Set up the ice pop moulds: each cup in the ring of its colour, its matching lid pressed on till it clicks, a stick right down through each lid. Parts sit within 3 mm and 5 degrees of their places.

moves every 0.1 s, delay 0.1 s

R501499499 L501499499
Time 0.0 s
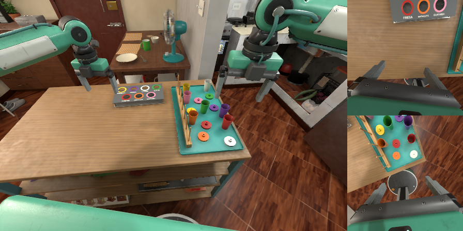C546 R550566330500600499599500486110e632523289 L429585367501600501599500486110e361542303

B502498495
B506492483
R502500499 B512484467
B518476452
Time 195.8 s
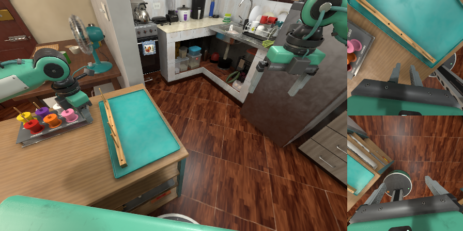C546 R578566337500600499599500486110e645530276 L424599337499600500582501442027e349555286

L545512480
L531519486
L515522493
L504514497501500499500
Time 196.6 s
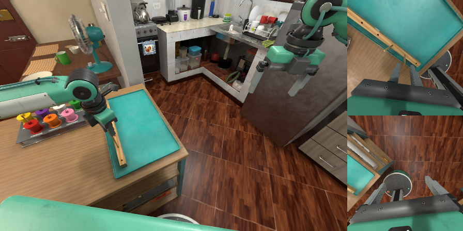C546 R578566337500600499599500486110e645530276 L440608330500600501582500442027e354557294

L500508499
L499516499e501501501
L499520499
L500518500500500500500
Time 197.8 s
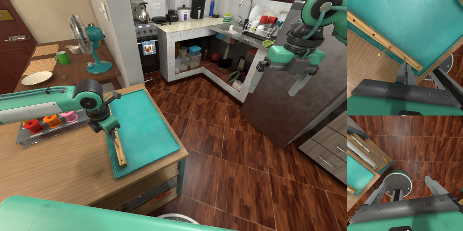C546 R578565337500600499599500486110e645530276 L440617330500600500582500442005e354559294

hold
hold
hold
L499500499
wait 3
L500488498
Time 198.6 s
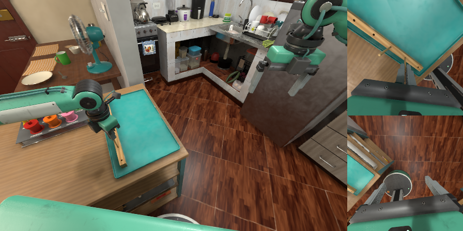C546 R578565337500600499599500486110e645530276 L440617330500600500582500442005e354559294

L499474499
L497458500
L491451502
L478454507
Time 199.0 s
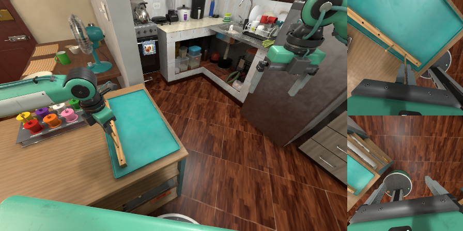C546 R578565337500600499599500486110e645530276 L438601331500600500582500442005e353555292

L464464513
L454474516
L450480517
L449484518
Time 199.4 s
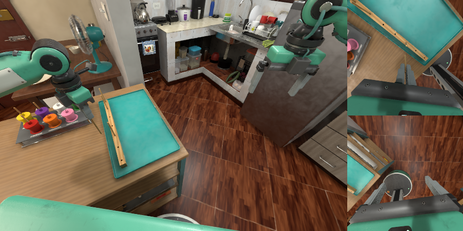C546 R578565337500600499599500486110e645530276 L420589337501600500582500442005e348554282

L449486519
L449488519
L449489518
L449490518
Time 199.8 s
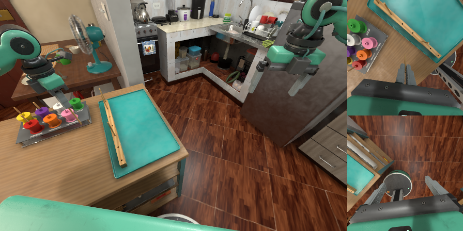C546 R578565337500600499599500486110e645530276 L399584346500600500582500442005e344554274

L448491519500500500500e499498494
L448491519e500496497
L448491519
L449491519
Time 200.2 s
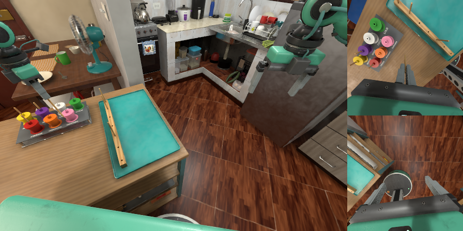C546 R578566337500600499599500486110e645530276 L376581355501600500582499442005e344554271

L449491520
L450493520
L452498518
L467509512
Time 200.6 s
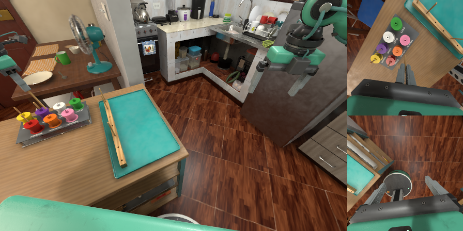C546 R578566337500600499599500486110e645530276 L357578362501600500582499442005e345553274

L483518506
L494514502
L500504500
hold
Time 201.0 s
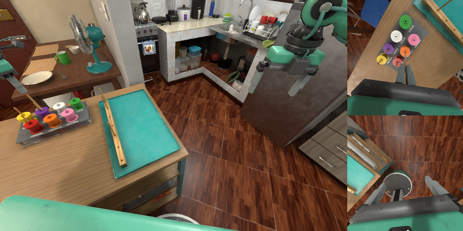C546 R578566337500600499599500486110e645530276 L350584365500600500582500442005e345554275

hold
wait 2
L501499500
L502498500
hold
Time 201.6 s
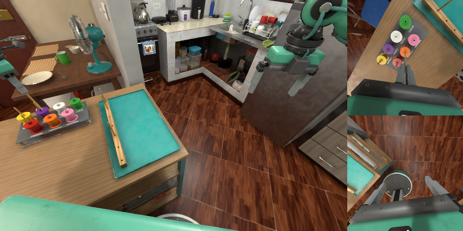C546 R578566337500600499599500486110e645530276 L350584365500600500582500442005e345554275

hold
hold
L500508499
L500517499
L500521498
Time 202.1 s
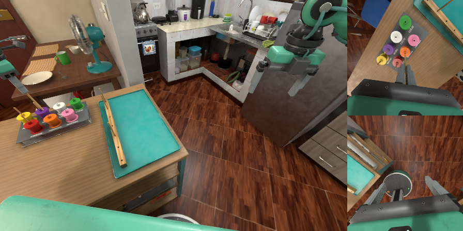C546 R578566337500600499599500486110e645530276 L350586365500600500582500442005e345555274

L500518498
L500515499
L501511499
L501506499
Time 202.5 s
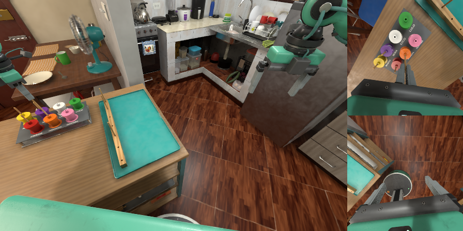C546 R578566337500600499599500486110e645530276 L350594365500600500582500442005e344556273

hold
hold
hold
L501514499
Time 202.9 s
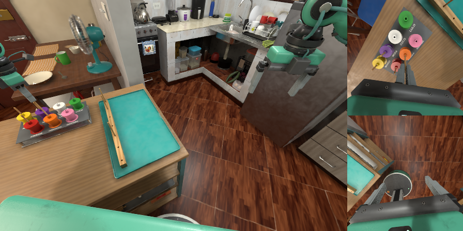C546 R578566337500600499599500486110e645530276 L350595365500600500582500442005e344556273

L501531499
L500540498
L500537499
L500526499
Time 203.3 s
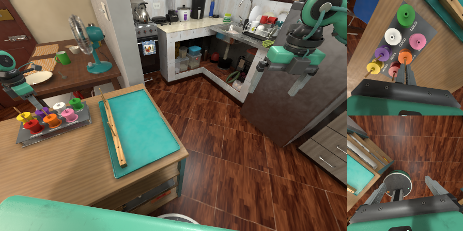C546 R578566337500600499599500486110e645530276 L350610365500600500582500442005e344558272

L501515499
L501507499
L501504499500500500519
hold
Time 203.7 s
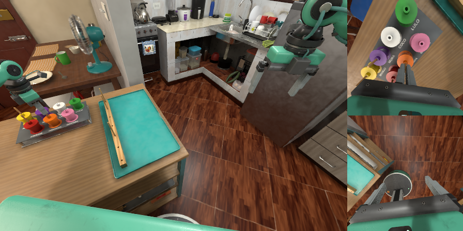C546 R578566337500600499599500486110e645530276 L350615365500600500582500442008e344559272

hold
hold
hold
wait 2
L501486499
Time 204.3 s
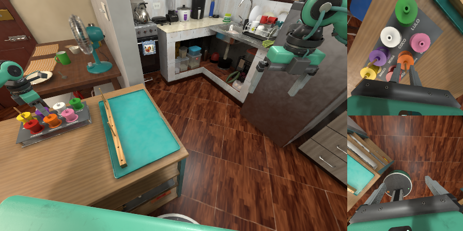C546 R578566337500600499599500486110e645530276 L350616365500600500582500442024e344559272

Re499499501 L502473499e501494502
L508460502
L517455507
L531464514
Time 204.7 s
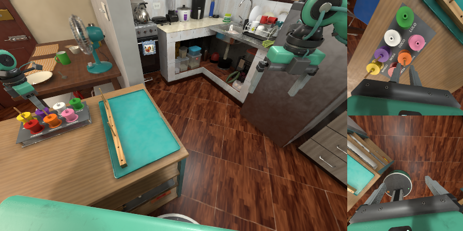C546 R578566337500600499599500486110e645529276 L353601367500600500582500442024e345556274

L543477520
L550489523
L551496523e516496534
L552501523e517497534
